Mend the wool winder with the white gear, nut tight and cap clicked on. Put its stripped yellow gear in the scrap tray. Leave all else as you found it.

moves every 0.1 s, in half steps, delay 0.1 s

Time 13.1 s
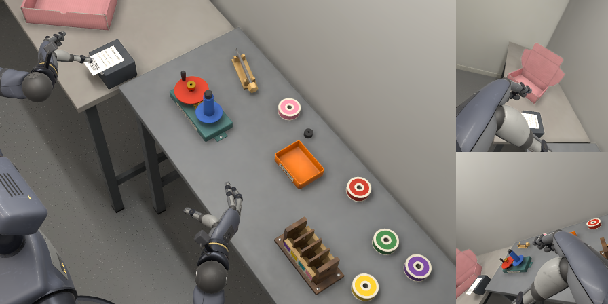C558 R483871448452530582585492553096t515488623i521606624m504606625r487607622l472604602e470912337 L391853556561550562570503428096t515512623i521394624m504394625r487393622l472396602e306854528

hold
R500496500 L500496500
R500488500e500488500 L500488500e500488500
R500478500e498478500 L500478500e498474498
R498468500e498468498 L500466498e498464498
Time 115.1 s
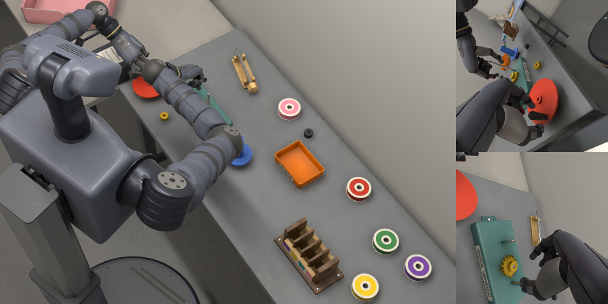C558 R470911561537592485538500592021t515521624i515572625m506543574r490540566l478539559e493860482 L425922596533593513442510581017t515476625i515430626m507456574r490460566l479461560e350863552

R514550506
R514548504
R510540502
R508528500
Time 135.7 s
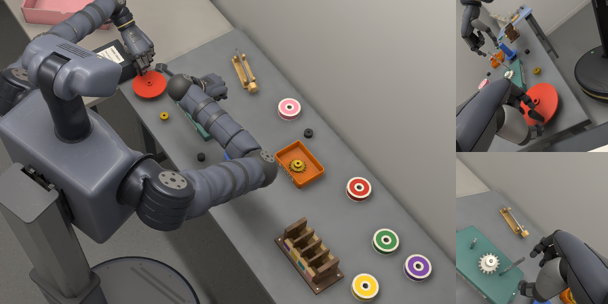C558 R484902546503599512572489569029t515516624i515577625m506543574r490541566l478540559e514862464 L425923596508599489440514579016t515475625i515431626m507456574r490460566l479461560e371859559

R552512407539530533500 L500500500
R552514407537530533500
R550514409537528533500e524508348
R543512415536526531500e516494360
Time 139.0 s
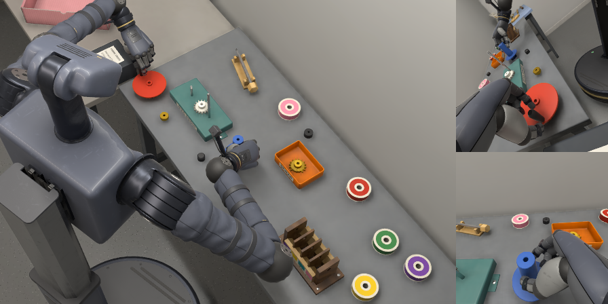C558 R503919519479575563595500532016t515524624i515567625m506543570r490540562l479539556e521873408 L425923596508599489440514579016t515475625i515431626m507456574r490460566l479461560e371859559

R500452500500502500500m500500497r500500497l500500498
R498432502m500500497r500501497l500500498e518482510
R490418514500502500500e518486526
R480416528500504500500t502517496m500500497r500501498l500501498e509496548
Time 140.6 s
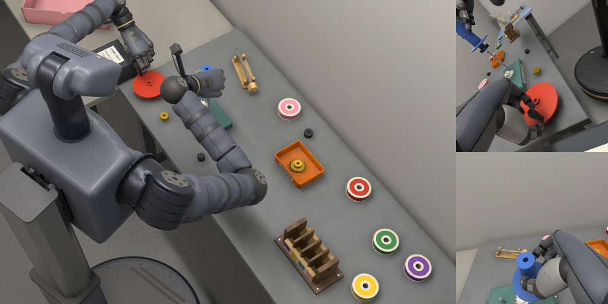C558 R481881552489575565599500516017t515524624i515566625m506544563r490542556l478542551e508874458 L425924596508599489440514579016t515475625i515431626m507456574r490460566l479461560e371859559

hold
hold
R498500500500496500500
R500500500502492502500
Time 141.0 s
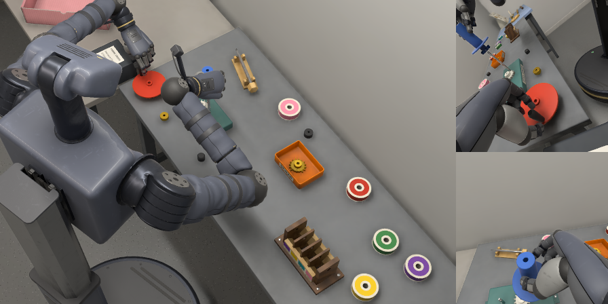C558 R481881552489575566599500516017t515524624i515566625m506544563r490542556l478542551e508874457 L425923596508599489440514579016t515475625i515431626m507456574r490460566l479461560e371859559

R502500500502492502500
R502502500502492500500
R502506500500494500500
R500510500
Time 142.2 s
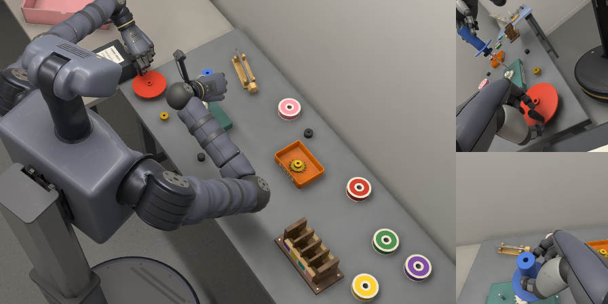C558 R481885553484574565597501522016t515524624i515566625m506544563r490542556l478542551e509875454 L425923596508599489440514579014t515474625i515433626m507456574r490460566l479461560e371859559

R500544500e498508488 Lt500495500i501507500
R500552500e494512484 Lt500495500i501507500
R498554500e492514484 Lt500495500i500502499
R498556498 Lt500494498i501508497r500500499
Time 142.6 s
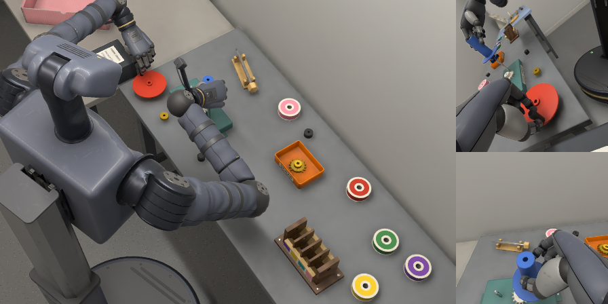C558 R481895553484574565597501522016t515525624i515566625m506544563r490543556l478542551e508878450 L425923596508599489441514579004t515468625i516440627m507456574r490460566l479461560e371859559

R500552500 L500500500498500500500t501485494i503517493m500500498r500500497l500500498
R500548500 L498498502494500496500t503476490i505526489m500500497
R500540500 L498496502488500490500t503475490i505527488m500500497r500500497l501500497
R500530500 L498494504486500488500m500500497r500500497
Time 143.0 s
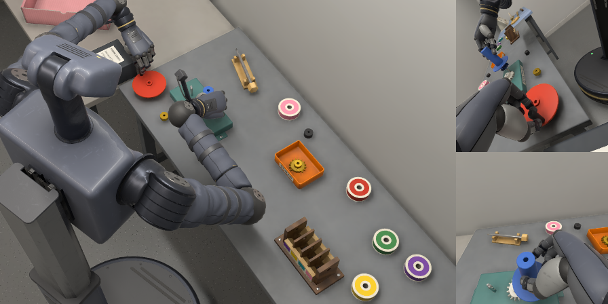C558 R481905553484574565597501523016t515524624i515566625m506544563r490543556l478542551e506880448 L425923596509599487441516579002t515467624i516442626m507456572r490460564l479461558e373859559

R500520500e500500500 L498492502486500490500i505526488m500500497r500500497l501499498
R500514500 L500484500m500500497r500500497l500500498
R500512500 L500480500496500498500m500500497l500500498
L498478500m500500497r500499497l500500498
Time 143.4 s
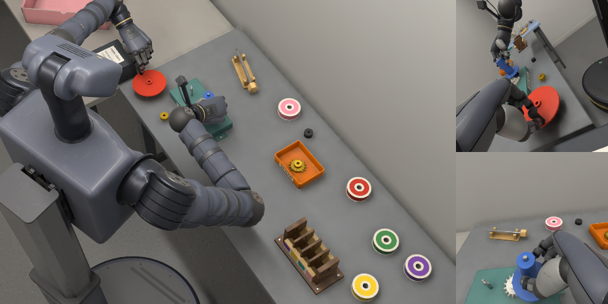C558 R481911553484574565597501522016t515524624i515566625m506544563r490543556l478542551e506881447 L426922596516596478442527577002t515466624i516441626m507456568r490460561l479460555e379856560

R500502500 L500478500
L500486498m500500497r500499498l500499498
hold
hold
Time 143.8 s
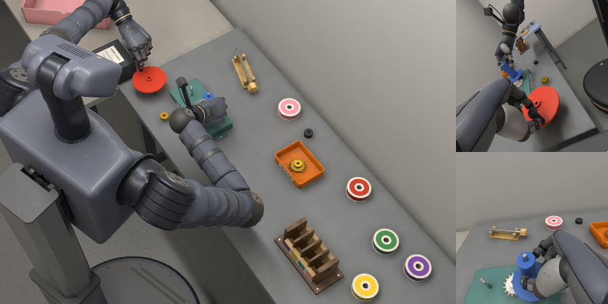C558 R481912553484574565597501523016t515524624i515566625m506544563r490543556l478542551e505881447 L425918596516596478442528577002t515466624i516441626m507456564r490459557l478459552e376856561

Lm500499499r500499499l500499499
Rt503520495i503481494
Rt501507499i501493499 L502488500
Rt500499500i500501500 L506474498r499499499
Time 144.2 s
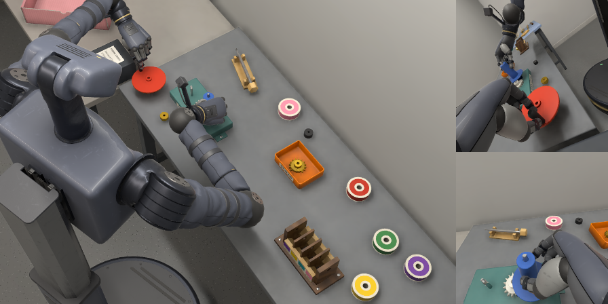C558 R481912553484574565597501522016t515524624i515566625m506544563r490543556l478542551e505881447 L425918596516596478442528577002t515466624i516441626m507455563r490458557l478458551e376856561

Rt500498500i500502500 L524462490
Rt500497500i500503500 L548456481500498500500e484496502
Rt500496500i500504500 L570454473502498500500e498498502
R500500498t500498500i500504500m500499503r500499502l500499501 L581454469502498502500
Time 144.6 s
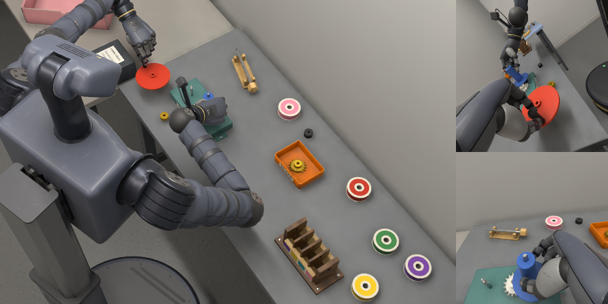C558 R481912553484574565597501522020t515521624i515569626m506544563r490543556l478542551e505881447 L431911594516596478442527577003t515466624i516441626m507455563r490457556l478458551e373856561

R498502490t501500500m500499506r500498504l500499504 L587456467
R496506476500498500500i500501500m500500506r500499503l500499503 L585458469502498500500
R493510456500496500500t500501500m500500506r500499506l501499505 L580468471502498500500
R491514438502496500500m500500505 L568480473
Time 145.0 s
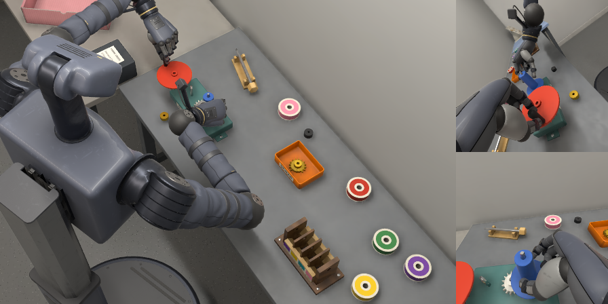C558 R481913550484574565597501523023t515520624i515573626m506544568r490541559l478540554e506882445 L449902588515597480441525576003t515466624i516441626m507455563r490457556l478458551e379856561

R489518424504496500500m500500504r500500504l500500503e519506434 L540500483
R485520414504494500500r500500502l500500502e521502426 L514514492500498500500
R483520410502494500500r500500502e517502422 L502514498
R483520412502494500500e513500422
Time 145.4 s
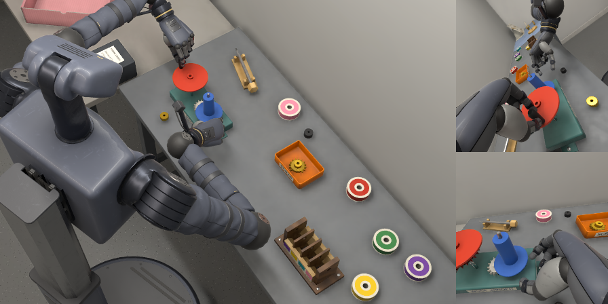C558 R478917532481573566596501527023t515520624i515573626m506544574r490541564l478540558e510884426 L459902584514597481439524576003t515466624i516441626m507455563r490457556l478458551e385856560

R487518422502494500500l501500501e511496430
R489516432502496500500e509492440
R493512452502498500500
R494508470502498500500
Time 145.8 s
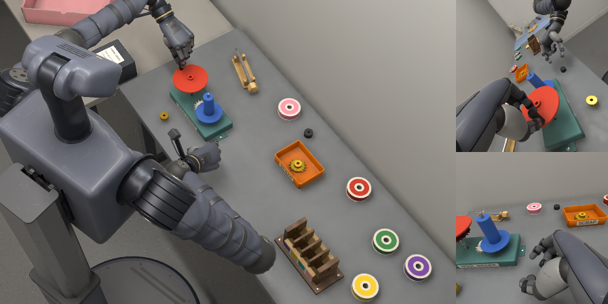C558 R475920517479572566595500530023t515520624i515573626m506544574r490541566l479540559e512883415 L459902584515597481439524576003t515466624i516441626m507455563r490457556l478458551e385856560

R496504488
hold
hold
hold
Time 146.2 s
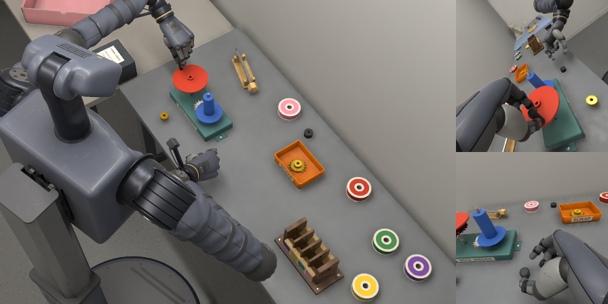C558 R474921513478571567595500531023t515520624i515573626m506544574r490541566l479540559e512882411 L459902584515597481439524576003t515466624i516441626m507455563r490457556l478458551e385856560

hold
hold
L498496500
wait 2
L500498500
hold
Lt504477491
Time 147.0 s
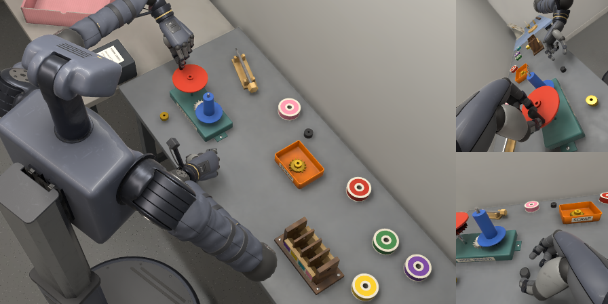C558 R475921513478571567595500531023t515520624i515573626m506544574r490541566l479540559e512882412 L459902584515597481439524576003t515466624i516441626m507455563r490457556l478458551e385856560

R500504500 L500500498
R502514504 L500506498500502498500
R504528512 L500510498
R504542518 L500512500
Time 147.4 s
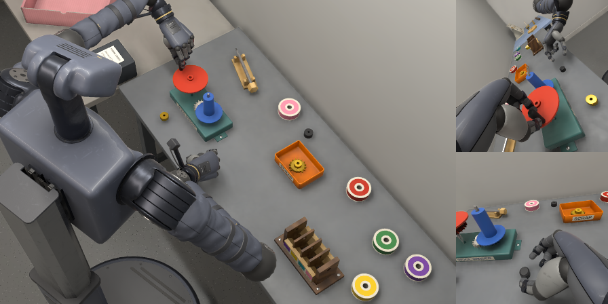C558 R475923514478571567595500531023t515520624i515573626m506544574r490541566l479540559e512883412 L459903584515597481440524576003t516466624i516441626m507455563r490457556l478458551e385856560

R502546520e490510518 L500514500
R502538518 L500514500
R500528514 L500512500
R498520510 L500510500
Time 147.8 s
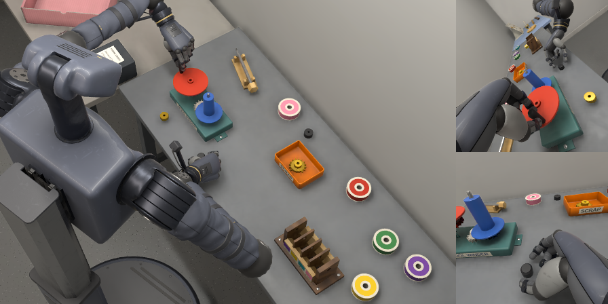C558 R475933518478571567595500531023t515520624i515573626m506544574r490541566l479540559e510885415 L459906584515597481440524576003t516466624i516441626m507455563r490457556l478458551e386857559

R498514506t500505500i500494500 L500508498
hold
Rt500504500i500494500
Rt500504500i500494500
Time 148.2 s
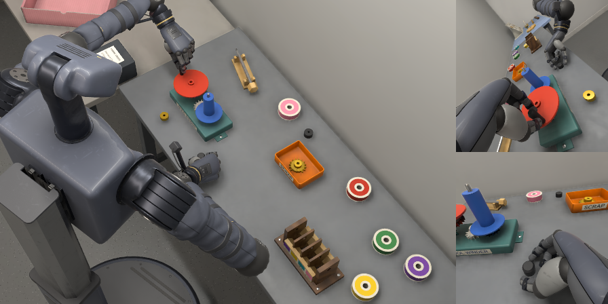C558 R475935519478571567595500531016t515525624i515568626m506544574r490541566l479540559e508886416 L459908584515597481440524576003t516466624i516441626m507455563r490457556l478458551e387858559

Rt500504500i500494500
Rt500504500i500493500
Rt500499500i500497499
Rt501509498i502489497m500500499r500500499l500500499
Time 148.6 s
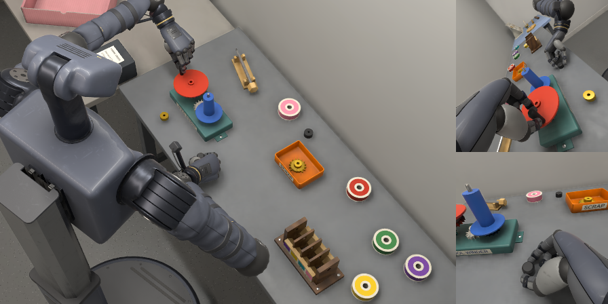C558 R475935519478571567595500531011t515527625i515563626m506544574r490541566l479540559e508886416 L459908584515597481440524576003t516466624i516441626m507455563r490457556l478458551e387858559

Rt502520494i503481493m500500497r500500497l500500497
Rt502527491i504476490
Rm500500497r500500497l501500498
R500492500t503526491i503475489m500500497r500500497l501501498 L498500500
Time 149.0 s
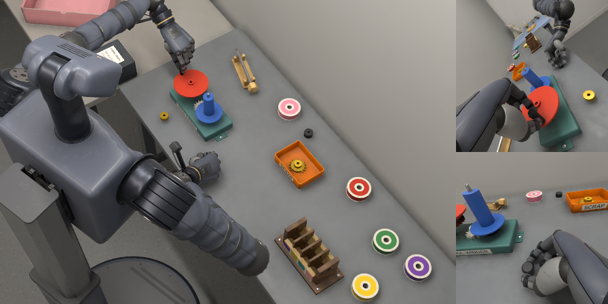C558 R475935519478571566595500531008t514529624i521561626m506544571r490541563l479540557e508886416 L459908584515597481440524576003t516466624i516441626m507455563r490457556l478458551e387858559

R500482500t506525491i498475488m500500497l501501498 L500508500502502498500
R500462502t509524491m500500497r500500497l500500498 L500516498
R502436506i505475490m500500497l500500498e518486510 L500522498
R506420522t504526491m500500497r500501497l500500498e522484526 L500522498
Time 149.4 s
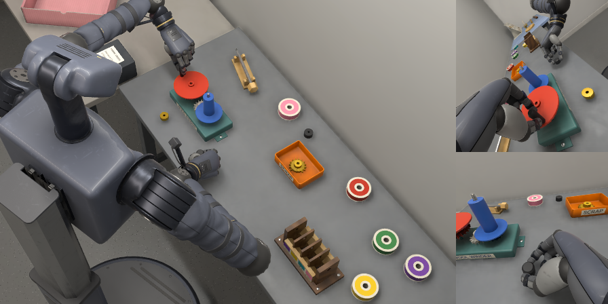C558 R475929520478571567595500531009t516528624i515560625m507544567r490541560l479540554e509885416 L459910584516597482441524577003t516466624i516441626m507455563r490457556l478458551e387858558

R509418544e515488544 L500520500
R511424562t501525491i505475489m500500497r500501498l500501498e509490558 L500516500
R513428572e507486568 L500512500
R513432576e505484572 L498508500
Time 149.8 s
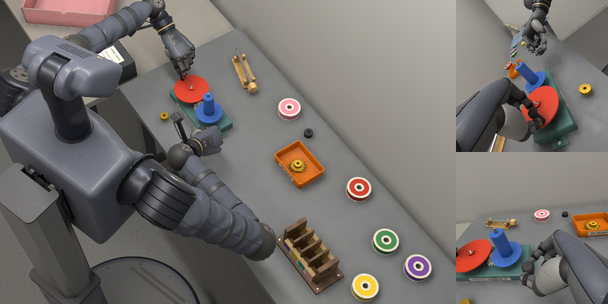C558 R478909533478571567595500531008t517529624i515561626m507544563r490542557l478541551e513881429 L459915584516597482441524577003t516466624i516441626m507455563r490457556l478458551e389859557

R515432576m500501499r499501499e503480574
R515436574e501478570
R513446570e497478564
R509470552t500525491
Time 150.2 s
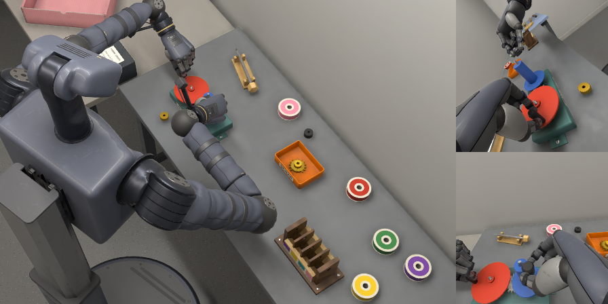C558 R481897547478571566595500531009t517529624i515561626m507545562r490542556l478541551e513878441 L459916584516597482441524577003t516466624i516441626m507455563r490457556l478458551e390859557

R506500526
R502514506
R500510498
hold
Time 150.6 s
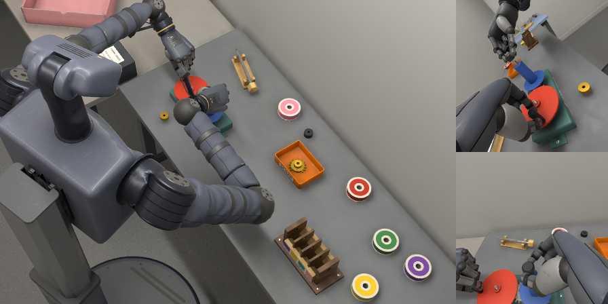C558 R481897553478572566595500531009t516529624i515561626m507545562r490542556l478541551e512877447 L459916584516597482441524577003t516466624i516441626m507455563r490457556l478458551e390859557

R500500500
hold
R500500500 L500498500502500500500t501488496i502514495
R498502498 Lt500501500i500501500
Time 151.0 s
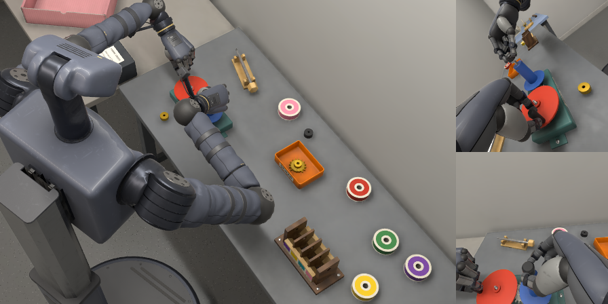C558 R482897553478571566595500531009t516529624i515561626m507545562r490542556l478541551e512877446 L459916584516597483441523577003t516466624i516441626m507455563r490457556l478458551e389859557

R498506498 Lt500501500i500499500
R498510500 Lt500502500i500498500
R498514500 Lt501503500i500497500
R500516500 Lt500507500i499491499m500500502r500501502l500501501
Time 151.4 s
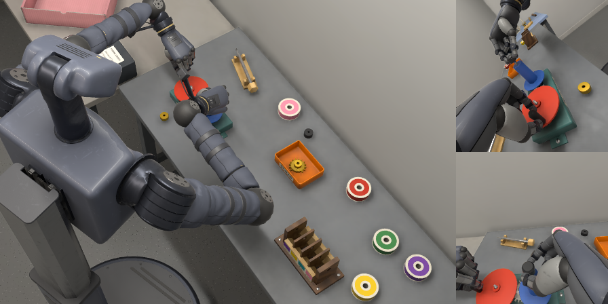C558 R481899553478571567595500531009t516529624i515561626m507545562r490542556l478541551e511877446 L459916584516597483441523577007t516469624i516439626m507455563r490457556l478458551e389859557

R500514498 L498498498500498500500m500501506r501503503l500500503
L494494494500492502500t499503500i499495499m500501504r500502506l500501504
L486488486500482504500i500499500m500502505r500501504
L476478478500472506500i500501500m499501504l501502504e408520496
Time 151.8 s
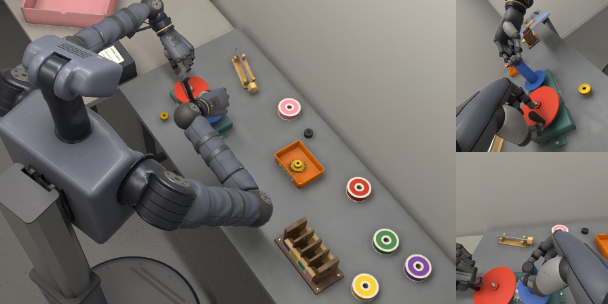C558 R481901553478571567595500531009t516529624i515561626m507545562r490542556l478541551e511878445 L458915583515597484437522575016t515475624i515431625m507456568r490460561l478459555e386860557

L468468469502462506500m499501504r500500502e388516494
L465462463502454508500r500500502l501501503e380508488
L463458459502450508500m500500502r500500502
L463458457502450508500r500500502
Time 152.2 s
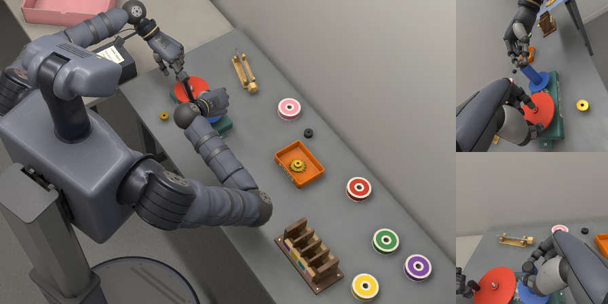C558 R481901553478571567595500531009t516529624i515561626m507545562r490542556l478541551e511878445 L451908577513599490416517552015t515475624i515431625m506458572r490460563l479461558e364864556

Rt501525491i505474489r500501500 L465460459500452508500m500499502r500500502l500500501
L471466464500458508500
L478472472500468506500
L486482482500478502500
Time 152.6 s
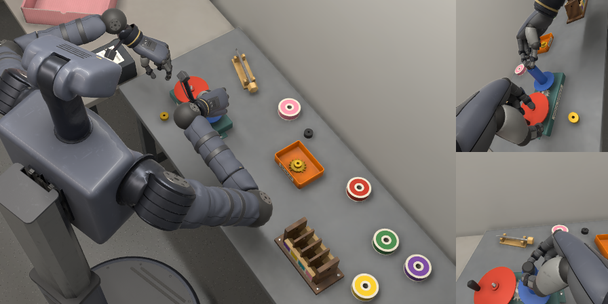C558 R481901553478571567595500531009t515529624i515561626m507545562r490543556l478541551e511878445 L444900569510599495403511521015t515475624i515431625m506457574r490460565l478461560e343859553

L492490490498488502500
hold
L500500500500500500500
L500500500
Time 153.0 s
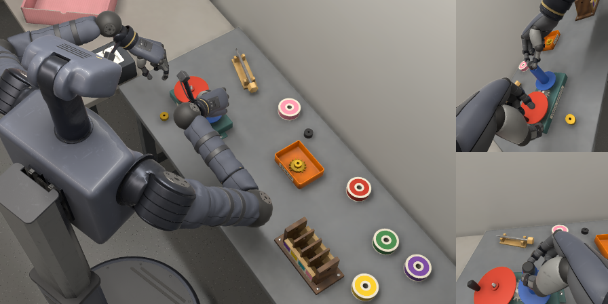C558 R481901553478571567595500531009t515529624i515561626m507545562r490543556l478541551e511878445 L442898567509599496401510513015t515475624i515431625m506457574r490460566l478461560e339857552

hold
Lt500501500i500499500m500500501
Lt500509502i501489502m499499512
Lt500522502i503477502m498486534
Lt500531499i506470499m498456546
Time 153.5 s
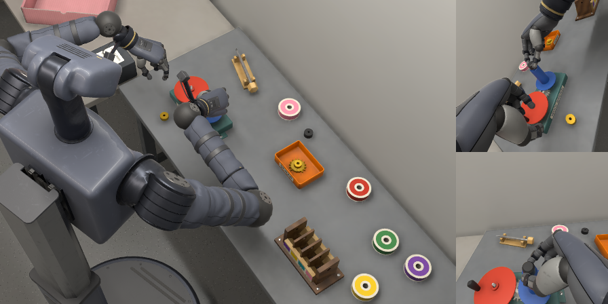C558 R481901553478571567595500531009t515529624i515561626m507545562r490543556l478541551e511878445 L442898567509599496401510514020t515477625i515427626m506457578r490460566l478461560e339857552

Lt500527496i505478497m499443535
Lt500517497i506487497m502460515
Lm502476502
hold
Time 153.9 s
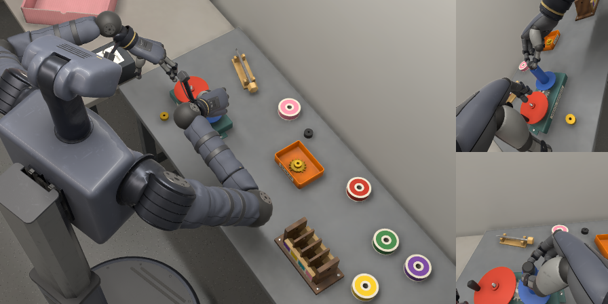C558 R481901553478571567595500531009t515529624i515561626m507545562r490543556l478541551e511878445 L442898567509599496401510514096t515512623i523396625m505402626r490460566l478461560e339857552

hold
Li500499500
hold
Rt501515495i503484494 L500504498t500489501i500511501m500507499
Rt500503499i500497499 L500512492500498502500t500484501i500512501m500512499
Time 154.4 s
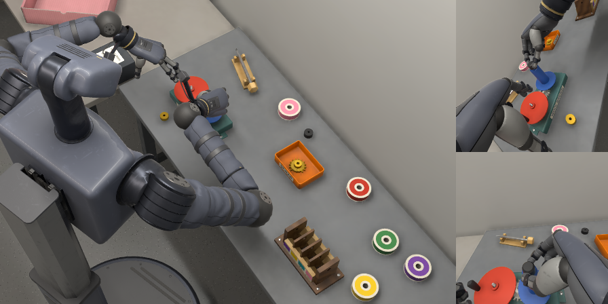C558 R481901553478571567595500531009t515529624i515561626m507545562r490543556l478541551e511878445 L442898567509599496401510514096t515512623i524394624m506394626r490460566l478461560e339857552

Rt500499500i500501500 L500528486502494504500t500485501i500513500m501512500
Rt500498500i500502500 L500546476504490506500t500487500i500512500m501513500
Rt500497500i500503500 L501560468504490508500t500486500i500513500m500513500
Rt500494500i500507500m500500502r500499501l500499501 L501566466504488510500t500487500i500512500m500512500
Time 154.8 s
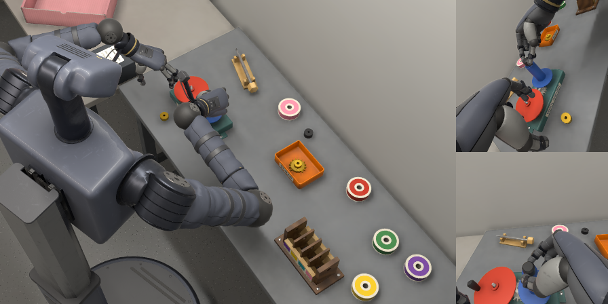C558 R481901553478571567595500531013t515527624i515564626m507545562r490543556l478541551e511878445 L442906563506600498401506509065t515492624i524413625m507411625r490460566l478461560e339860549

R500496500t500495500i500507499r500500503l501498503 L502560470504488508500t500489500i500512500m500512500
R500486500t500499500i500504499m500498507r500498506l501498505 L502542478502492506500t500498500i500505500m500511500
R500478500i500501500m500498508r500499503e508488508 L500522488t500498500i500505500m500505500
R500476500m500499507r500497504 L500508494t500501500i500501500m500499500
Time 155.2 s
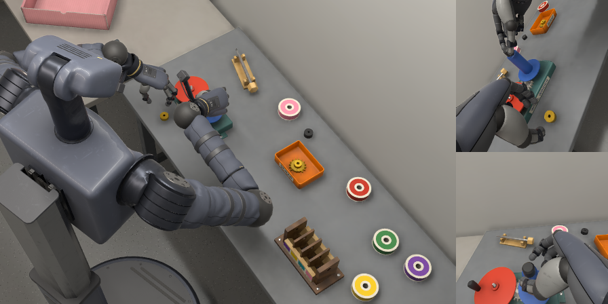C558 R481899553478571567595500531020t515522624i515570625m507544566r490542560l479539554e511878446 L442917558500600500400500502041t515481624i524426625m506425625r490460566l478461560e340864547

R498480500t500505500i500496500m499501505r500499505l500500504 Lt500492499i499505499m500502499r500500499l501500499
R498488500t500504500i500495500 L500500500t500499500i500501500m500501500r500500501l501500500
Rt500504500i500495500 Lt501491498i500505499m500505499r500500499l500500499
Rt500503500i500495500m500500501 Lt500501501i500499501m500501501r500500501l500500501
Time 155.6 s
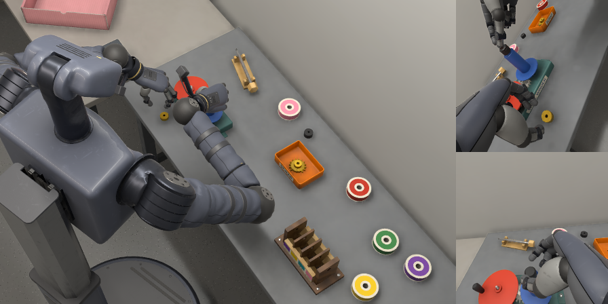C558 R481895553478571567595500531014t515526624i515568625m506544574r490540565l478539559e512876447 L442918557500600500400500502034t515477624i523429625m506427625r490460565l479461559e340865547

R500502500t500503501i500495500 Lt500502501
R498504500t500503500i500495500
Rt500504500i500494500 Li500499500
R500502500t500505500i501494500
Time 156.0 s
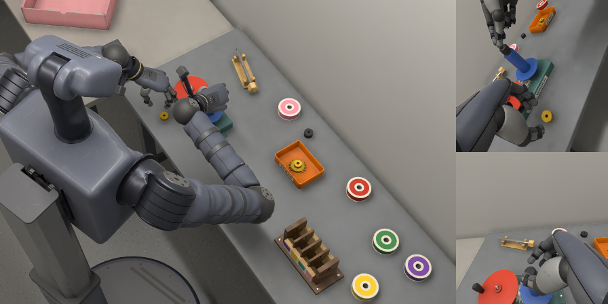C558 R481896553478571567595500531008t515530625i516562626m506543574r490540566l478539559e512876447 L442918557500600500400500502035t515478625i523428626m506428625r490460566l479461560e340865547

Ri501494500
Rt500504500i501494500
Rt500505500i501494500
Rt499505500i500496499
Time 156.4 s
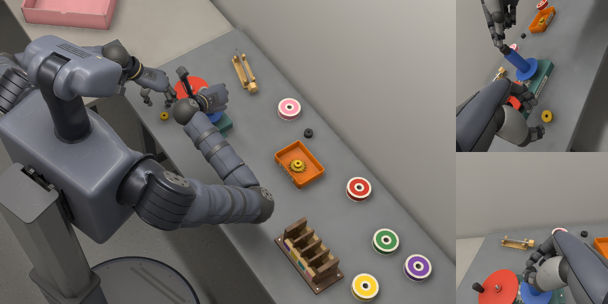C558 R481896553478571567595500531000t515536624i517554626m506544574r490540566l478539559e512876447 L442918557500600500400500502035t515478625i523428626m506428626r490460566l479461560e340865547

Rt500505500
R500502498t500506500
R500506498t500504499i500499500
R500510500t500503499i500501500
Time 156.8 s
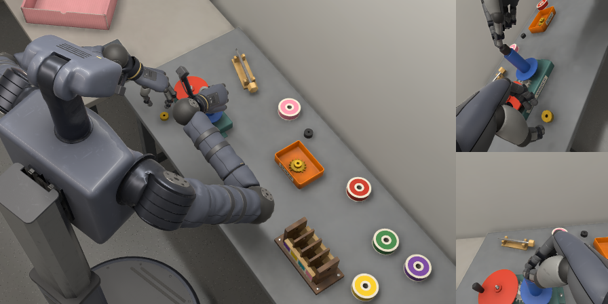C558 R481896553478571567595500531000t515538625i517550625m506544574r490540566l478539559e512877447 L442918557500600500400500502035t515478625i523428626m506428626r490460566l479461560e340865547

R500510500t500507497i501492497m500500499r500500499
R500514500t501510497i502489496m500500498r500500498l501500498
R500518500m500500497
R500522500r500500498
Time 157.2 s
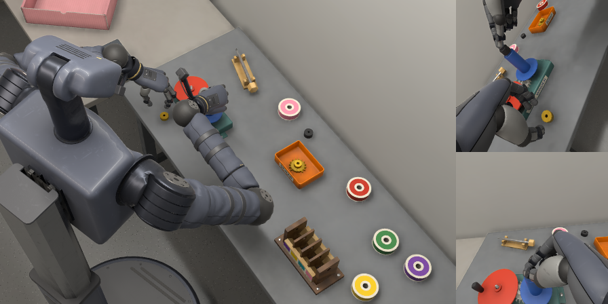C558 R481897553478571567595500531000t515539625i517549625m506544573r490540565l479539559e511877446 L442918557500600500400500502035t515478625i523428626m506428626r490460566l479461560e340865547

R502526500
R500528500m500500499
R500532500l500501499
R500536500
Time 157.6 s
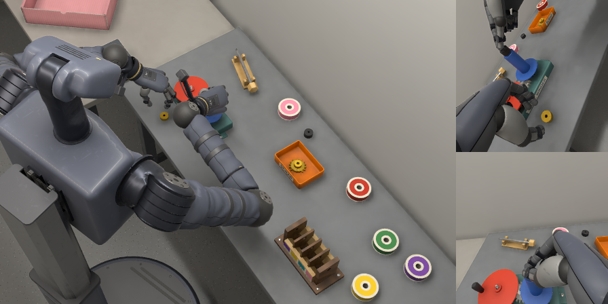C558 R481897553478570568595499531000t516538625i518548625m506544571r490540564l479539558e511877446 L442917557500600500400500502035t515478625i523428626m506428626r490460566l479461560e340865547

R500540500
R500542500t499512496i501491496
R502504506500500500500t499513496i501490496m500500499r500501499
Rt499514495i501489495
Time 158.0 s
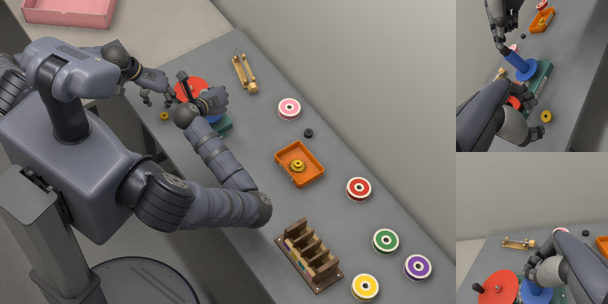C558 R481898552478569569595499531000t517538625i518548625m506544571r490540563l479540557e511878445 L442917557500600500400500502035t515478625i523428626m506428626r490460566l479461560e340865547

Rt500511497i501491497l500500499
Rt500512496i502491496
Rt500513496i502489496
Rt500514495i502488495r500500499
